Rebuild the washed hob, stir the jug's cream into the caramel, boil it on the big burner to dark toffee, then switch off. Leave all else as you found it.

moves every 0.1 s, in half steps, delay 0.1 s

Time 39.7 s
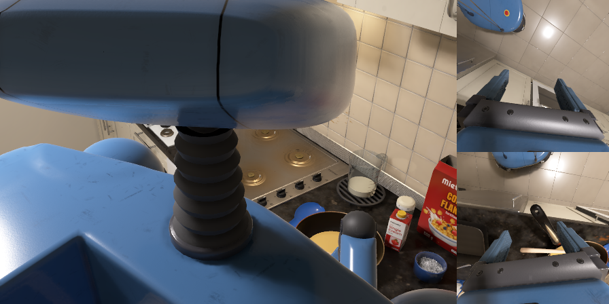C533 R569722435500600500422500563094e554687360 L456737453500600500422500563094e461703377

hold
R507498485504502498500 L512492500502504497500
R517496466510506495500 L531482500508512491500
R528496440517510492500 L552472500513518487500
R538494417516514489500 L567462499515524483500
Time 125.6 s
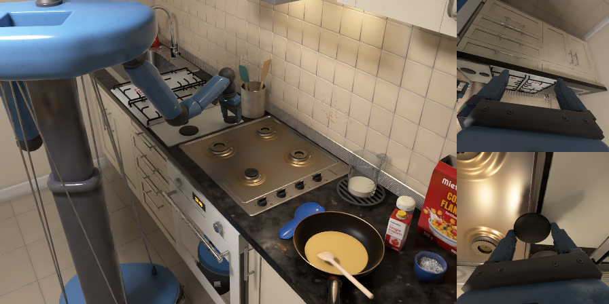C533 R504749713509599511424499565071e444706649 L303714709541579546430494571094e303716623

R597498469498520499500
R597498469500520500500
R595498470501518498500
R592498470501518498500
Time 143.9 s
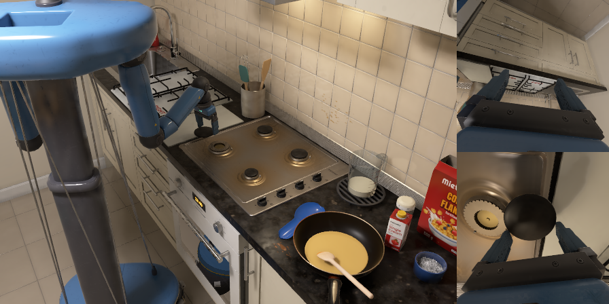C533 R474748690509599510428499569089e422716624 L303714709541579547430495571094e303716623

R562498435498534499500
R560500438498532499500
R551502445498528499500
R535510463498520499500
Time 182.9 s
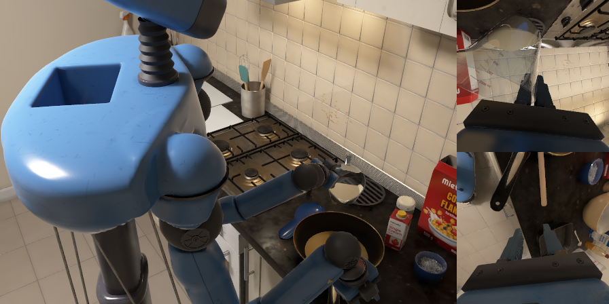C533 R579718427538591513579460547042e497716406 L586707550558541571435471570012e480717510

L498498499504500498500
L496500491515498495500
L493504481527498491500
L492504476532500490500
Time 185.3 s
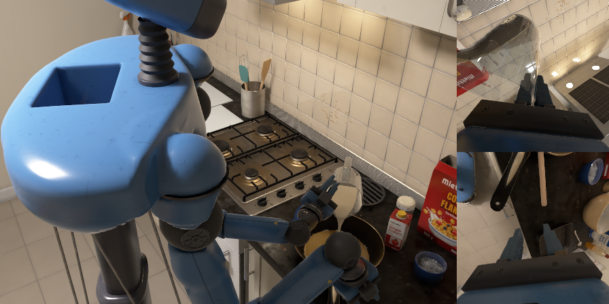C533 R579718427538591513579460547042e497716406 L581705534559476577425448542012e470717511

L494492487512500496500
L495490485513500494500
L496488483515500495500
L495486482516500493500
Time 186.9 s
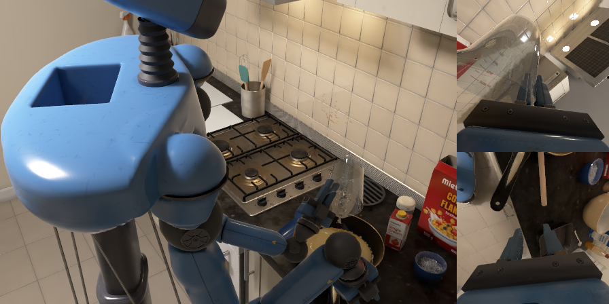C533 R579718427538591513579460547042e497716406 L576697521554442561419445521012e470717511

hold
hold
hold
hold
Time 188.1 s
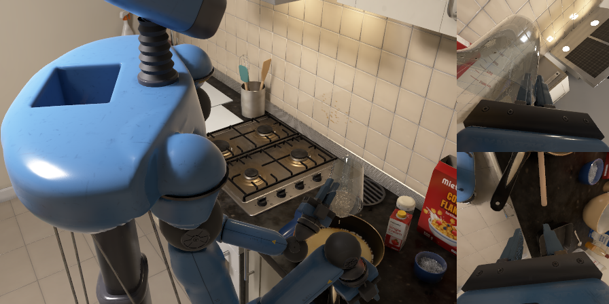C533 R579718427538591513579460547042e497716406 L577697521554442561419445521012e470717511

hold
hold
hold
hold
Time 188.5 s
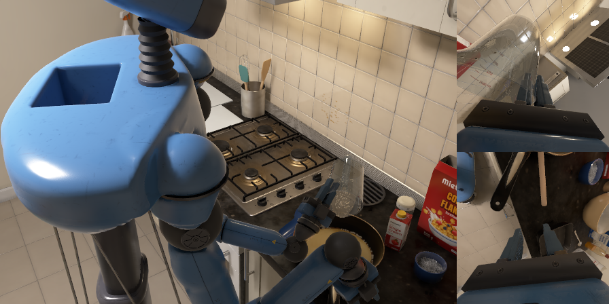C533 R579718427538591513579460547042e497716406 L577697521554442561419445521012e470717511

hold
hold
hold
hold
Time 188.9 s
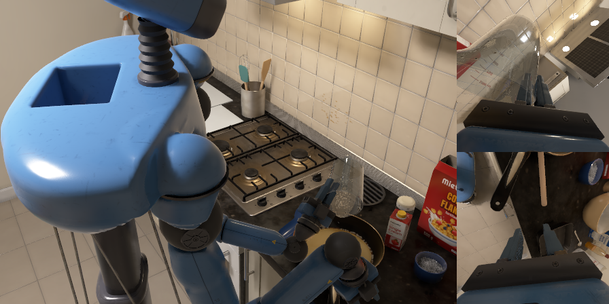C533 R579718427538591513579460547042e497716406 L577697521554442561419445521012e470717511

hold
hold
hold
hold
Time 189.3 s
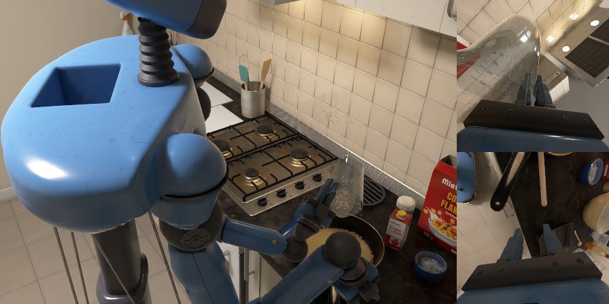C533 R579718427538591513579460547042e497716406 L577697521554442561419445521012e470717511

hold
hold
L504510517488500504500
L511522535474500507500
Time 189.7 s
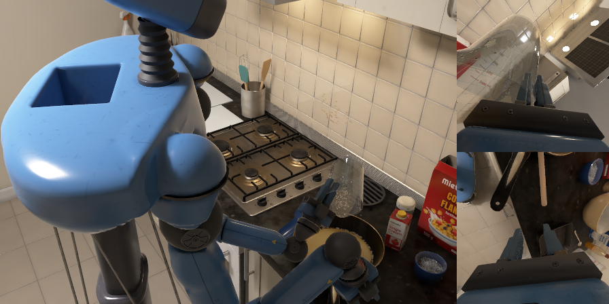C533 R579718427538591513579460547042e497716406 L577697521554442561419445521012e470717511

L514526542468500510500
L513526543465500511500
L514526542463500510500
L513522539465500511500
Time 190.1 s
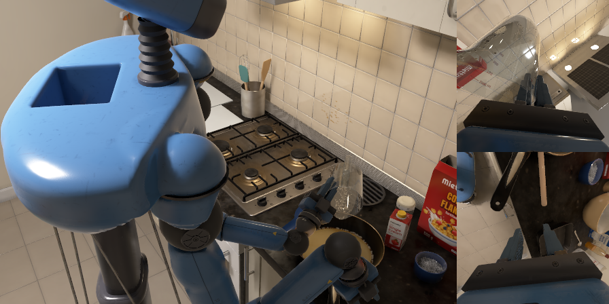C533 R579718427538591513579460547042e497716406 L579702528558459571423445532012e470717511

L512520538465500511500
L509518534465500511500
L509512531465498511500
L510506530465500511500
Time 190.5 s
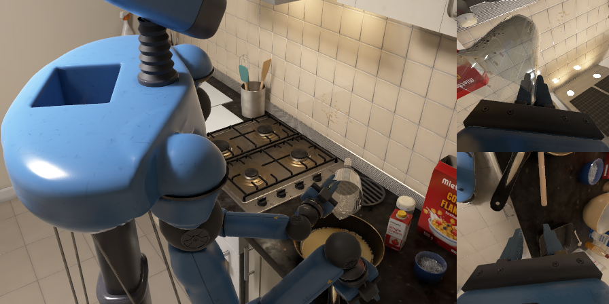C533 R579718427538591513579460547042e497716406 L582707537560486579427450546012e469717511

L508502529465500511500
L506500528465500511500
L507496526465500511500
L507494526465498511500
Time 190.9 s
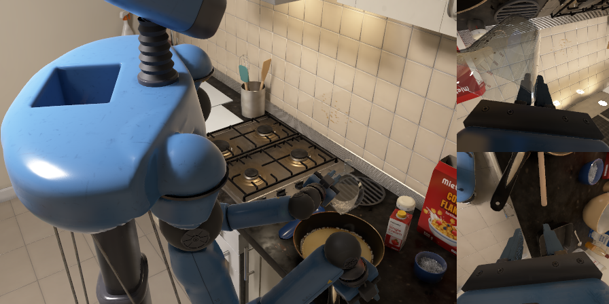C533 R579718427538591513579460547042e497716406 L584708544560516578432459561012e472717510

L508494521463500510500
L507494519463500510500
L505496518465500511500
L505498518465500511500
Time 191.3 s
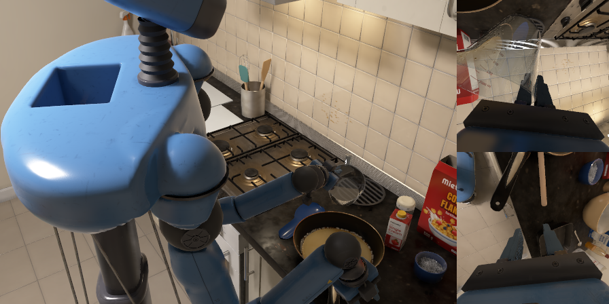C533 R579718427538591513579460547042e497716406 L586707550557543570435472570012e480717510

L512500522466504512500
L523504531469510511500
L537510547476520511500
L550512560484528511500
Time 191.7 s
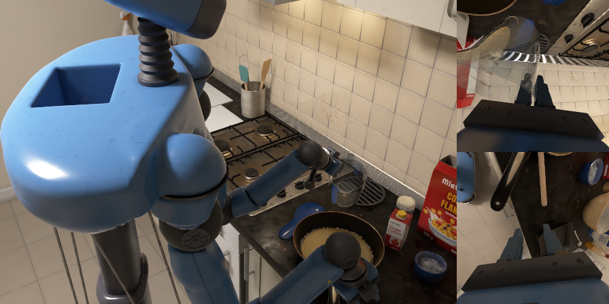C533 R579718427538591513579460547042e497716406 L588708554554562557439483577012e492715513

L557514564486532510500
L557516564488534511500
L555516563489534510500
L556514561487534509500
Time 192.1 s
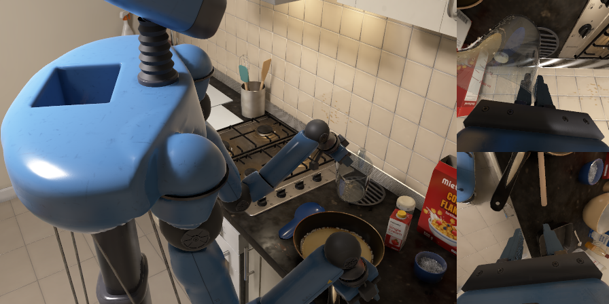C533 R579718427538591513579460547042e497716406 L599711567558573535458490590012e505710523

L556514561486534510500
L555514563488534511500
L554514565488534511500
R501500503 L553514562489534510500
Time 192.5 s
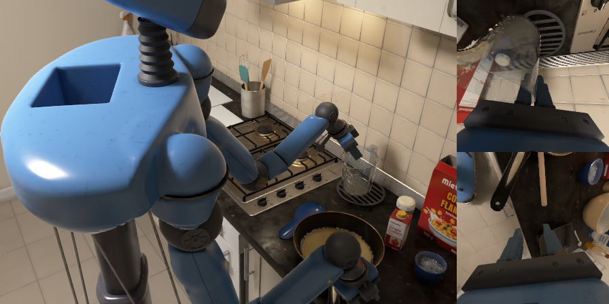C533 R579718427538591513579460547042e497716406 L614715583557581510487497599012e518700538

R499504516498502499500 L547516553490528508500
R500508531497506498500 L539520543491522506500
R499512547494510499500 L529528533494518506500
R500516568490514496500 L516542520497510505500
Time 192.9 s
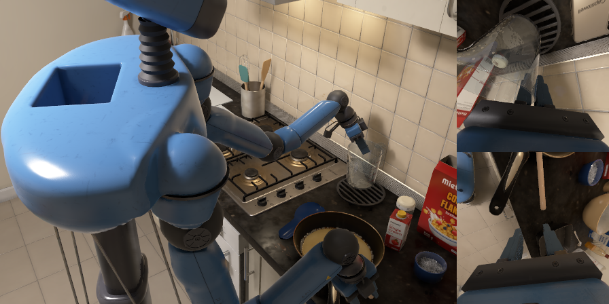C533 R579719430539591512579460546042e497716407 L623718594553585493507504600012e530682553

R501520585489514495500 L509552508498504503500
R501522588489514495500 L506548501
R501518574492514495500 L503534499
R500512552493510496500 L499526497
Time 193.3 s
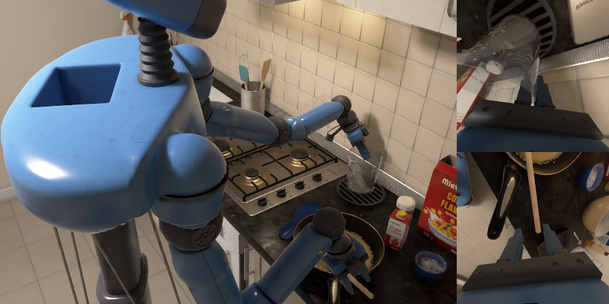C533 R580723445542591501583461541042e498715413 L627728598550586487514507599012e534673558

R498508529497506498500 L499516497
R497502512
R499500502
L499504497
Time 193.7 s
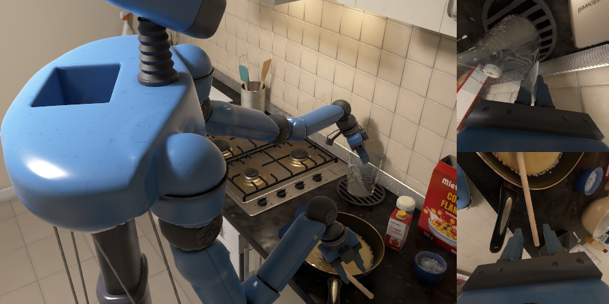C533 R580725456544590494584461537042e500714417 L627732598550586486514508599012e535672558

hold
hold
hold
hold
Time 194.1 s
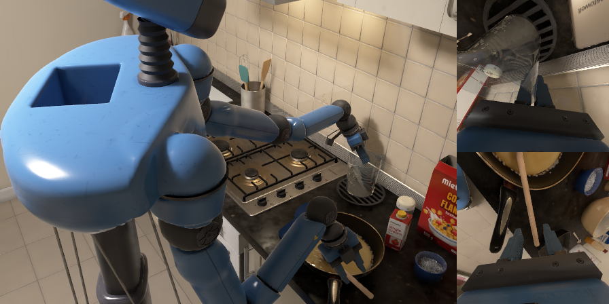C533 R580725456544590494584461537042e500714417 L627732598549586486514508599012e535672558

hold
hold
hold
hold
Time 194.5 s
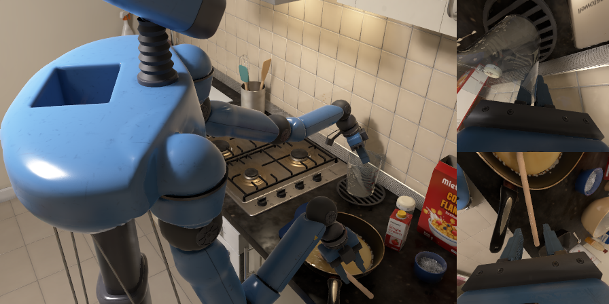C533 R580725456544590494584461537042e500714417 L627732598549586486514508599012e535672558

hold
hold
hold
hold
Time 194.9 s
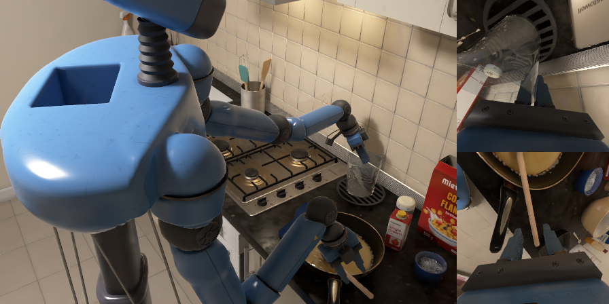C533 R580725456544590494584461537042e500714417 L627732598549586486514508599012e535672558

hold
hold
hold
hold
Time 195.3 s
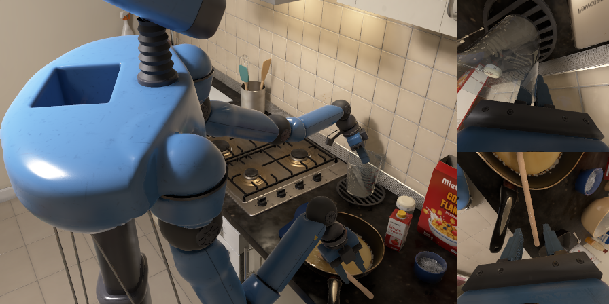C533 R580725456544590494584461537042e500714417 L627732598549586486514508599012e535672558

hold
hold
hold
hold
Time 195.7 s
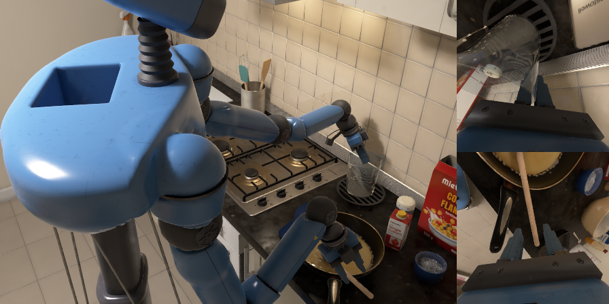C533 R580725456544590494584461537042e500714417 L627732598549586486514508599012e535672558

hold
hold
hold
hold
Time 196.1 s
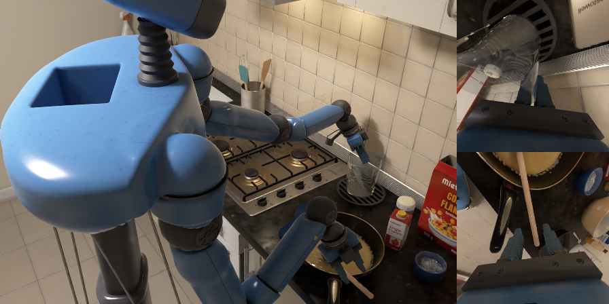C533 R580725456544590494584461537042e500714417 L627732598549586486514508599012e535672558

hold
hold
hold
hold
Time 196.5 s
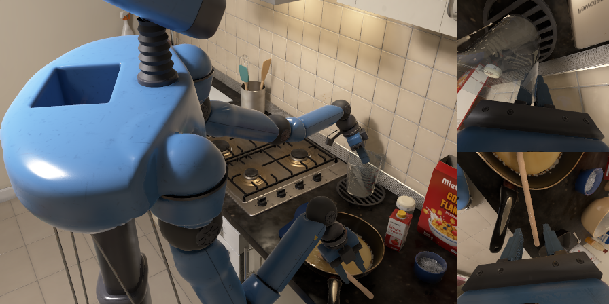C533 R580725456544590494584461537042e500714417 L627732598549586486514507599012e535672558

hold
hold
hold
hold
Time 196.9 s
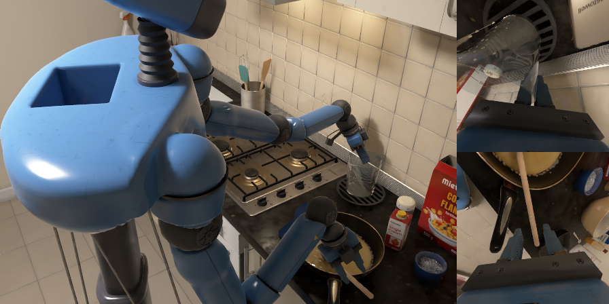C533 R580725456544590494584461537042e500714417 L627732598549586486514507599012e535672558

hold
hold
hold
hold
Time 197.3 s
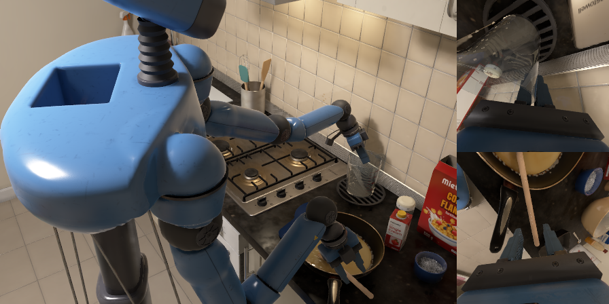C533 R580725456544590494584461537042e500714417 L627732598549586487514507599012e535672558

hold
hold
hold
hold
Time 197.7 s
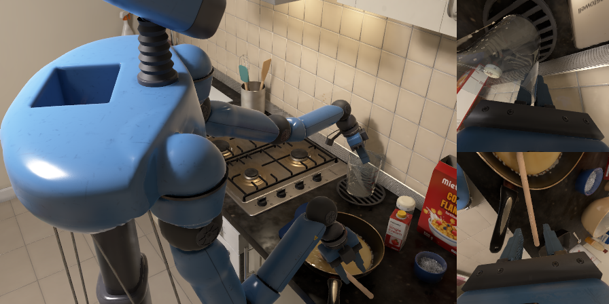C533 R580725456544590494584461537042e500714417 L627732598549586487514507599012e535672558

hold
hold
hold
hold
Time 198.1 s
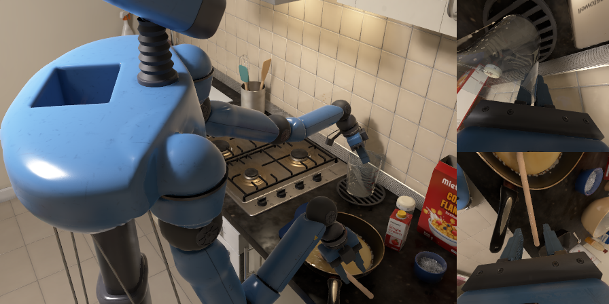C533 R580725456544590494584461537042e500714417 L627732598549586487514507599012e535672558

hold
hold
hold
hold
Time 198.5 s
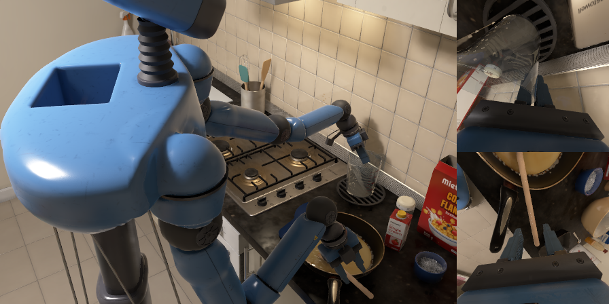C533 R580725456544590494584461537042e500714417 L627732598549586487514507599012e535672558

hold
hold
hold
hold
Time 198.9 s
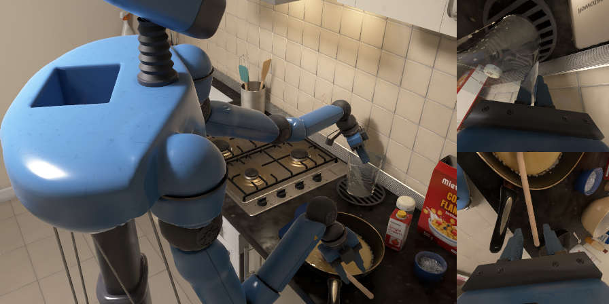C533 R580725456544590494584461537042e500714417 L627732598549586487514507599012e535672558

hold
hold
hold
hold
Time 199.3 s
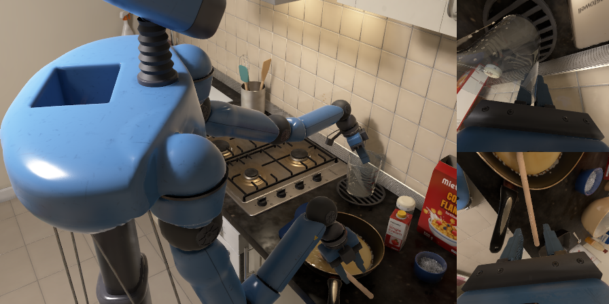C533 R580725456544590494584461537042e500714417 L627732598549586487514507599012e535672558

hold
hold
hold
hold
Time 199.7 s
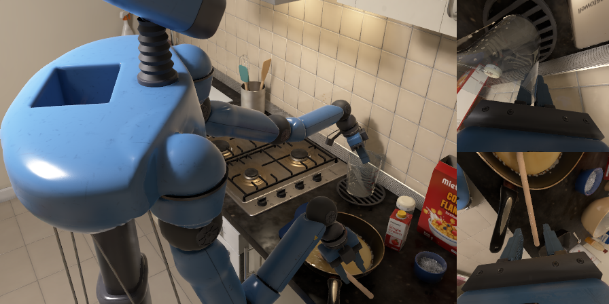C533 R580725456544590494584461537042e500714417 L627732598549586487514507599012e535672558

hold
hold
hold
hold
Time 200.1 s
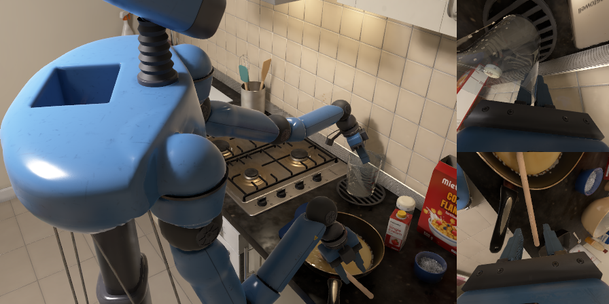C533 R580725456544590494584461537042e500714417 L627732598549586487514507599012e535672558

hold
hold
hold
hold
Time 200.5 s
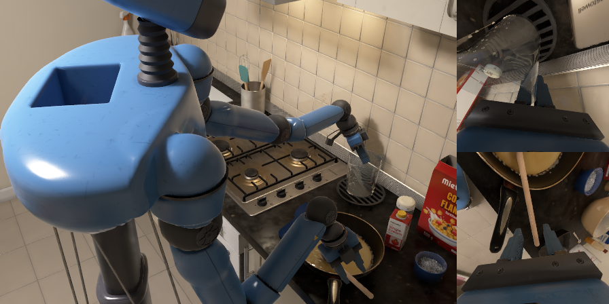C533 R580725456544590494584461537042e500714417 L627732598549586487514507599012e535672558

hold
hold
hold
hold
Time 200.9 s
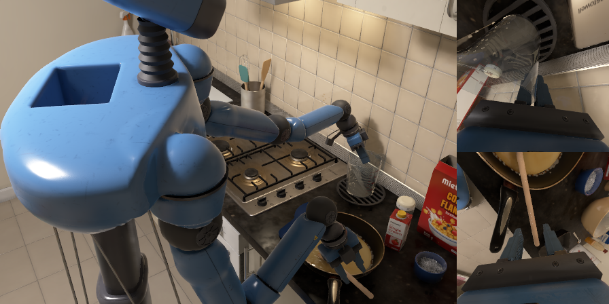C533 R580725456544590494584461537042e500714417 L627732598549586487514507599012e535672558

hold
hold
hold
hold
